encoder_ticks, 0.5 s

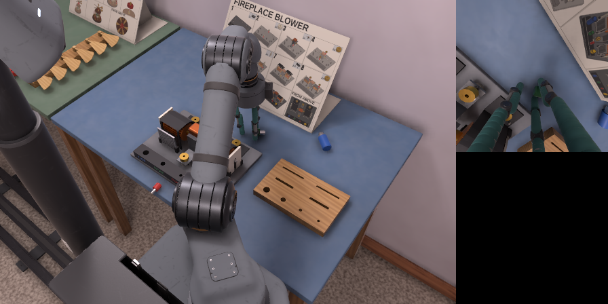R joints -54 26 51 78 -21 58 103, 559 318 18, 4 -6 -100, 100 5 3, 39. Torso joints 686. Base. Camera -145 -198 940, 49 43 -76, 63 -78 -3
1431,2349,2633,2940,1812,2713,3216,39,686,0,0,2048

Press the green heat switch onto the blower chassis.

1433,2347,2624,2941,1810,2724,3210,17,686,0,0,2048
